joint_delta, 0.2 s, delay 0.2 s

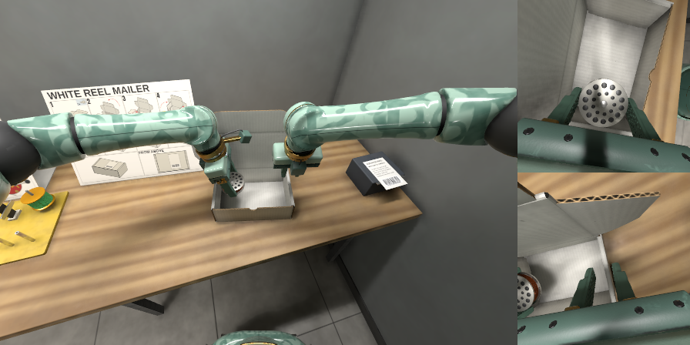R joints 99 24 -108 98 97 -81 99, 526 -89 123, 26 1 -97, 5 -100 0, 28. L joints 89 29 -99 90 110 -74 -6, 510 75 99, 1 -27 -96, -100 -5 0, 69. Torso joints 316. Base. Head 0 50. Camera 152 0 567, 64 0 -77, 0 -100 0

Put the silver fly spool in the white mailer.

L424471480429433574443490 B500500500 E501500
